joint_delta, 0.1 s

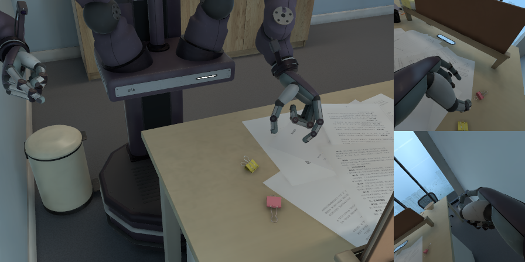R joints 37 1 -3 118 94 45 -60, 544 -352 265, 59 73 -35, 79 -60 7, 0, tips 34 89 105, 29 118 140, 6 32 67, -9 29 61, -21 30 56. L joints -6 28 3 108 70 -24 -13, 676 123 125, 49 -52 -70, -64 -76 11, 36, tips 15 -6 140, 15 -79 140, 7 -35 80, -9 -32 71, -22 -32 63. Torso joints 425. Camera 1271 -333 633, -77 29 -57, 35 94 0

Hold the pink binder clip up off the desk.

R500500500500499501501500t501500500i500500500m500499500r500500500l500500500 L447619515433497350569500t500500500i500500500m500500500r501500500l500500501
